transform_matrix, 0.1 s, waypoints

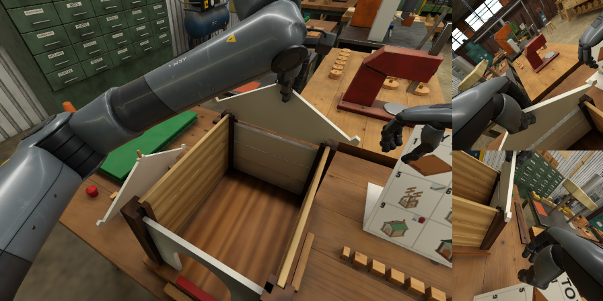R 482 -377 243, 0 0 -100, 90 43 0, 23, tips 16 27 124, 25 67 125, 6 66 124, -14 66 121. L 559 -134 341, 9 -7 -99, -81 57 -11, 3, tips 17 -36 123, 24 -57 125, 6 -56 124, -13 -54 121. Base. Head 0 43. Camera 134 -1 568, 73 0 -68, 0 -100 0
right matrix: -0.426 0.905 0.000 0.482 0.905 0.426 0.002 -0.377 0.001 0.000 -1.000 0.243; gripper: 0.023; thumb: 0.016 0.027 0.124; index: 0.025 0.067 0.125; middle: 0.006 0.066 0.124; ring: -0.014 0.066 0.121
left matrix: -0.574 -0.814 0.091 0.559 -0.819 0.570 -0.067 -0.134 0.003 -0.113 -0.994 0.341; gripper: 0.003; thumb: 0.017 -0.036 0.123; index: 0.024 -0.057 0.125; middle: 0.006 -0.056 0.124; ring: -0.013 -0.054 0.121
base: 0.000 0.000 0.000
head: 0.001 0.749

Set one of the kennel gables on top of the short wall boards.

right matrix: -0.434 0.901 -0.003 0.481 0.901 0.434 0.005 -0.376 0.006 -0.001 -1.000 0.243; index: 0.026 0.067 0.124
left matrix: -0.576 -0.814 0.075 0.561 -0.818 0.573 -0.054 -0.135 0.001 -0.092 -0.996 0.342; gripper: 0.000; thumb: 0.023 -0.076 0.101; index: 0.022 -0.032 0.113; middle: 0.006 -0.045 0.118; ring: -0.012 -0.046 0.118
head: 0.001 0.759
